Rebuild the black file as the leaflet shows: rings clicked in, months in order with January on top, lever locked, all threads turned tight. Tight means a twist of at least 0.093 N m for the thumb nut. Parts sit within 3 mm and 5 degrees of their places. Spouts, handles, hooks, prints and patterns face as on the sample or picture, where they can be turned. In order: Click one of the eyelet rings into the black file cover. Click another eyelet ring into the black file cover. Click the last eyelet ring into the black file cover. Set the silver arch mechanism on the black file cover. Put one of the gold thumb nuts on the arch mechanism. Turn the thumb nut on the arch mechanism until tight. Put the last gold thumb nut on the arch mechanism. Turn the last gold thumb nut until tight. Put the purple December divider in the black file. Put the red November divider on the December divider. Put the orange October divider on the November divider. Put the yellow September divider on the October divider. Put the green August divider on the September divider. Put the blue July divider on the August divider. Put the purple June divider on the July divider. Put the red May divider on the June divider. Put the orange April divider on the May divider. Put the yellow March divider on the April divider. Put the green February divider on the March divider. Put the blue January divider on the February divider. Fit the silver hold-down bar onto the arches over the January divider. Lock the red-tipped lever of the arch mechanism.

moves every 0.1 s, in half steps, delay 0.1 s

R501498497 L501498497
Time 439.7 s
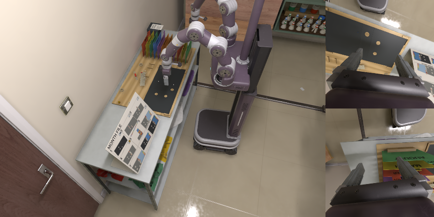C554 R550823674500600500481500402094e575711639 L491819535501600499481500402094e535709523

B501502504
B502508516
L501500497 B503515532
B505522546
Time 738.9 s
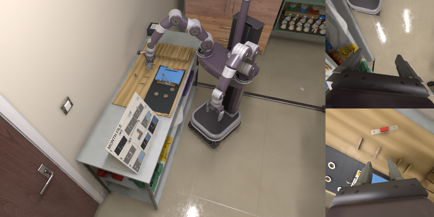C554 R446849598477597492466500594044e506742606 L570847473501600501566500425094e599736506

R401538502
R413538500
R442536500
R473530501
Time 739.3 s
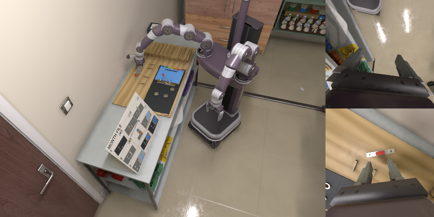C554 R425857598478597492466500594044e494759605 L570847473501600500566500425094e599736506

R494518500
hold
hold
hold
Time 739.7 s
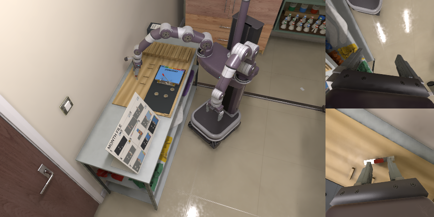C554 R421862598477597492466500594044e491765605 L570847473501600500566500425094e599736506

R502506499500502500500
R503516497
R505522496500502500500
R505520496
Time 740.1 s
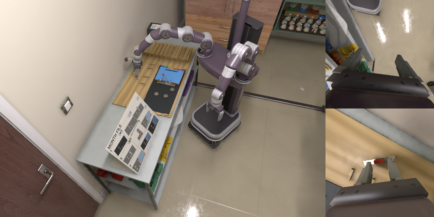C554 R421864598477597492467500594044e491766605 L570847473501600500566500425094e599736506

R503516497
R502514499
hold
hold
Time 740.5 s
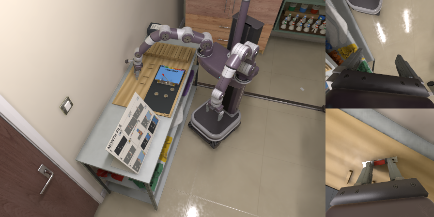C554 R422868597477597492468500595044e490769605 L570847473501600500566500425094e599736506

hold
R504498499498500501460
R502498499498500501460
R502498499500502500469
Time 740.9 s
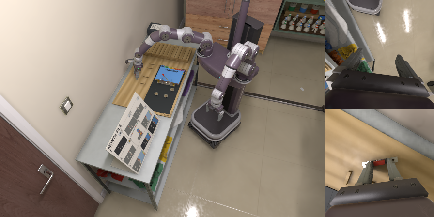C554 R422869597477597492468500595031e490769605 L570847473501600500566500425094e599736506

hold
hold
hold
R504482501500498500500
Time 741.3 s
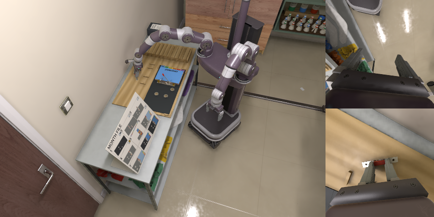C554 R422869597477597492469500595031e489769605 L570847473501600500566500425094e599736506

R511464501500496500500
R532444501503490497500
R557434504504482493500
R581434506507474488500
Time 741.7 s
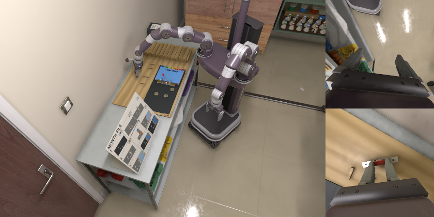C554 R424862597478597492465500594031e492763605 L570847473501600500566500425094e599736506

R593440506508468485500
R597446505508466485500
R601450502508466485500
R600454494509466487500
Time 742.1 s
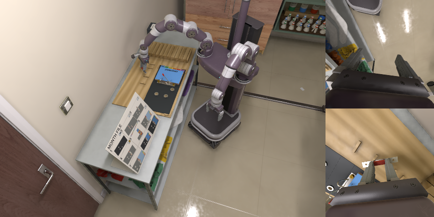C554 R442850598487599493446499584031e502747605 L570847473501600501566500425094e599736506

R602460485507464488500
R602468472505464490500
R601478460504466493500
R598488449503466495500
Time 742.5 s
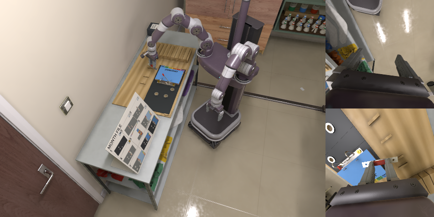C554 R460842597495600496429499570031e514735603 L570847473501600501566500425094e599736506

R592496442499466498500
R585508440494468500500
R573524443488470503500
R551546454481472506500
